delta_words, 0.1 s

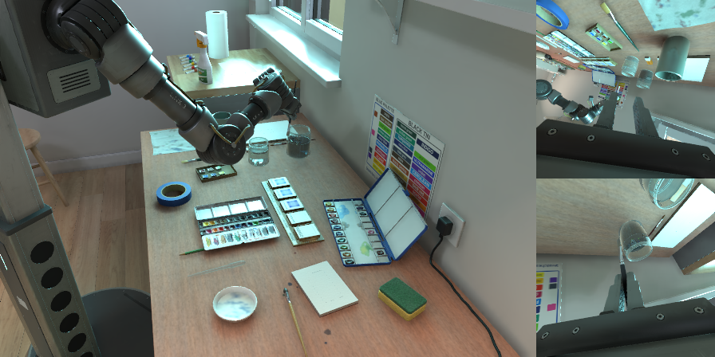R 77 567 1304, 37 73 57, -77 -11 63, 6. L -356 564 1505, 79 47 -40, 41 9 91, 26. Base. Camera 786, 0 53 85, 100 0 0

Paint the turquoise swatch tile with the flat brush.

R left 11 down 14 near 54 tipaway 5 cw 3 close 6 L right 0 tipaway 0
